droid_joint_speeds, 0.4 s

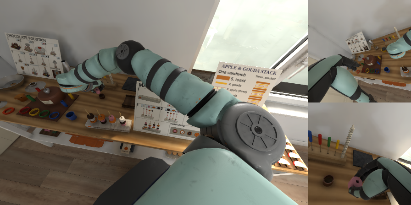R joints 106 17 -117 58 -123 89 -58, 639 -82 161, 32 8 -94, 25 -97 1, 18, tips 13 23 105, 18 54 105, 4 53 106. L joints 136 74 -81 113 135 -107 103, 414 147 519, 0 0 -100, -100 0 0, 81, tips 13 10 103, 18 -89 104, 3 -90 105. Torso joints 265. Base. Head -39 47. Camera 109 -49 607, 46 -43 -78, -62 -78 7

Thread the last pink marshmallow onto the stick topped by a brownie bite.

[0.33, 0.12, 0.15, 0.81, -0.17, -0.05, 0.13, 0.96, 0.000, 0.000, 0.000, 0.000, 0.000, 0.000, 0.000, 0.000, 0.000, 0.01, 0.00, 0.00, -0.02, 0.01, -0.01, 0.00, 0.00, 0.000, 0.000, 0.000, 0.000, 0.000, 0.000, 0.000, 0.000, 0.000, -0.005, 0.000, 0.000, 0.000, 0.00, 0.00]
